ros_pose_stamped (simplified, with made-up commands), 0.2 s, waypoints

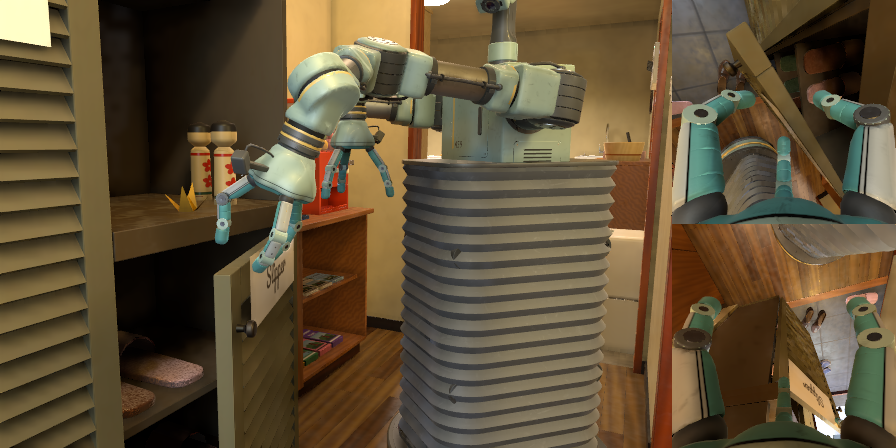R 387 6 893, 0 0 -100, 0 100 0, 142, tips 0 -82 147, 71 41 147, -71 41 147. L 656 386 849, 39 -17 -91, 84 -35 42, 73, tips 0 45 146, 38 -22 146, -38 -22 147. Camera 757 1133 993, -28 -95 -14, -96 28 0
right_pose: {position: {x: 0.3871, y: 0.0063, z: 0.8935}, orientation: {x: 0.000, y: -1.000, z: 0.000, w: 0.002}}
right_gripper: {position: 0.1421}
right_thumb: {thumb_x: 0.0000, thumb_y: -0.0818, thumb_z: 0.1467}
right_index: {index_x: 0.0707, index_y: 0.0408, index_z: 0.1467}
right_middle: {middle_x: -0.0707, middle_y: 0.0408, middle_z: 0.1467}
left_pose: {position: {x: 0.6561, y: 0.3865, z: 0.8486}, orientation: {x: 0.814, y: 0.540, z: 0.119, w: 0.180}}
left_gripper: {position: 0.0734}
left_thumb: {thumb_x: 0.0000, thumb_y: 0.0450, thumb_z: 0.1464}
left_index: {index_x: 0.0385, index_y: -0.0224, index_z: 0.1460}
left_middle: {middle_x: -0.0384, middle_y: -0.0225, middle_z: 0.1465}

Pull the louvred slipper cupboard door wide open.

right_pose: {position: {x: 0.3871, y: 0.0063, z: 0.8935}, orientation: {x: 0.000, y: -1.000, z: 0.000, w: 0.001}}
left_pose: {position: {x: 0.6568, y: 0.3865, z: 0.8194}, orientation: {x: 0.813, y: 0.540, z: 0.119, w: 0.182}}
left_gripper: {position: 0.0739}
left_thumb: {thumb_x: 0.0000, thumb_y: 0.0444, thumb_z: 0.1460}
left_index: {index_x: 0.0382, index_y: -0.0221, index_z: 0.1461}
left_middle: {middle_x: -0.0388, middle_y: -0.0226, middle_z: 0.1463}
